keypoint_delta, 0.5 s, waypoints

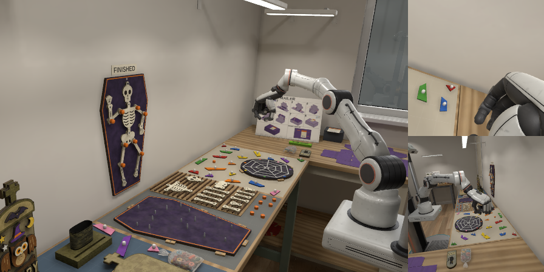R 353 443 1889, 0 100 0, -66 -1 75, 8, tips 24 45 155, 25 88 157, 9 62 105, -14 57 94, -30 55 85. Base. Camera 641, 1 28 96, 100 -5 0

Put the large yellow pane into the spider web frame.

R502668505500500500500500500t500500500i500500500m500500500r500500500l501500500
